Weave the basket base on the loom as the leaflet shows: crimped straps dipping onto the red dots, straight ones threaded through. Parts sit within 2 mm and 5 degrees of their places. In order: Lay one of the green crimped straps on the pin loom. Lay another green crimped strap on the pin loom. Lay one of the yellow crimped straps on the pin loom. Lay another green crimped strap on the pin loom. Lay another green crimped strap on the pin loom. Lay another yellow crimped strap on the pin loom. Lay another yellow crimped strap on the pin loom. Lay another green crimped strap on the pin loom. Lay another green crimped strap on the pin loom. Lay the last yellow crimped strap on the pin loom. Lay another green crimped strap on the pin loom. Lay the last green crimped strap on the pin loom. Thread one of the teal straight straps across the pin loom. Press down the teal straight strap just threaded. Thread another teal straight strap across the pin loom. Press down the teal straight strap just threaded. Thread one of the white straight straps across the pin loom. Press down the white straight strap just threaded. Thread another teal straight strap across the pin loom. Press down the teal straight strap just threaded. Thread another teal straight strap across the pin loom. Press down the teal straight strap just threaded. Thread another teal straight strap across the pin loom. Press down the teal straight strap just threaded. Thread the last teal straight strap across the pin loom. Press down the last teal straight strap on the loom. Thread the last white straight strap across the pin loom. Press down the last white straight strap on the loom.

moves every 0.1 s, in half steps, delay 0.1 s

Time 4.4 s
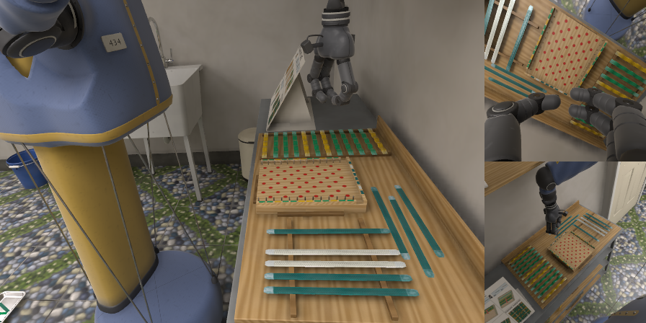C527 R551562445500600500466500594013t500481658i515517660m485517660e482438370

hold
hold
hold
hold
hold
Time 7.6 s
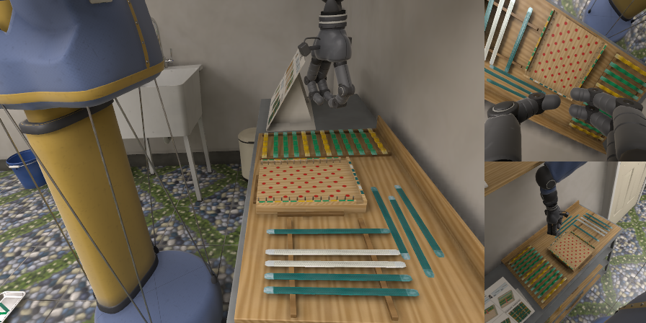C527 R549563446499600500465500594014t500481659i515517660m485517660e492428371

R484504503
R482496502
R484492501
hold
hold
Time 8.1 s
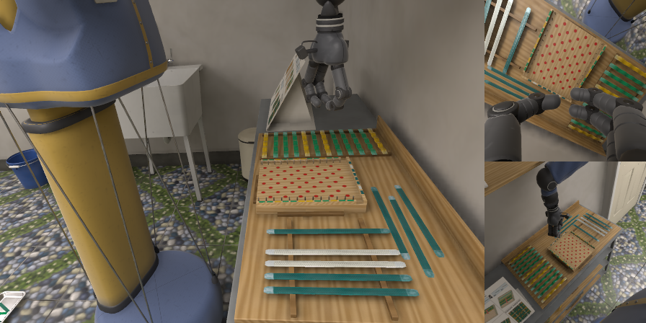C527 R547564446499600500465500594014t500481659i515517660m485517660e490428369

R499502503
R499516503
R499536504500496500500
R501562510500476500500
R505582520499452498500e530542526
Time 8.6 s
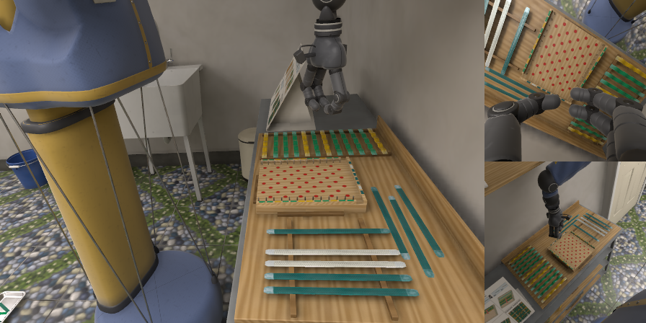C527 R546568446499600500464500593014t500481659i515517660m485517660e491431369

R509582539499428498500e540536549
R518566557501412497500e545526569
R518548570502410499500e543516576
R518534570501420497500e537506576
R515520556501446497500e526506557
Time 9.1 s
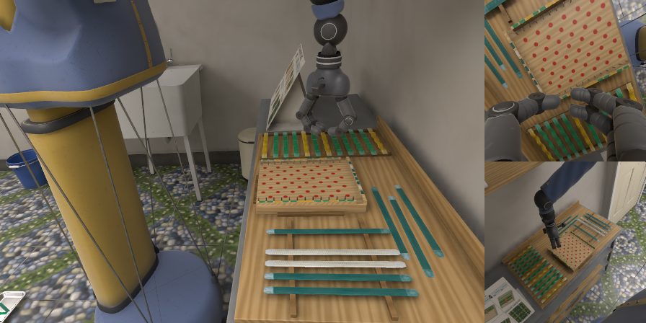C527 R550587457499600500415499553014t500481659i515517660m485517660e502438384

R511512537501468497500
R504504518499486498500
hold
hold
hold
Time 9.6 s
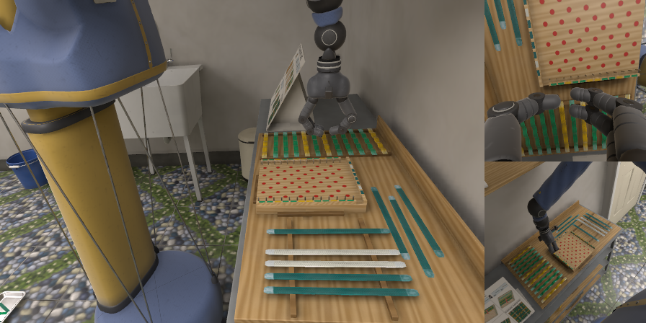C527 R553591465500600499404500527014t500481659i515517660m485517660e506438393

hold
Re499530479
Re498554463
Re496564459
R499498503500500500500e496562465
